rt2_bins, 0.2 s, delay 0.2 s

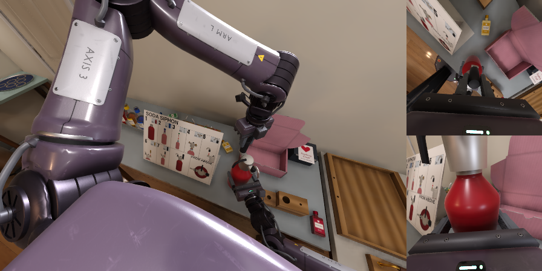R 432 17 109, 73 66 -17, 67 -74 0, 93. L 456 42 308, 0 0 -100, 79 -62 0, 27. Base. Camera 121 36 725, 53 31 -79, 49 -87 0

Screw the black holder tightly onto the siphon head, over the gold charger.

0 128 128 128 128 128 128 64 128 128 128 128 128 38 255 128 128 128
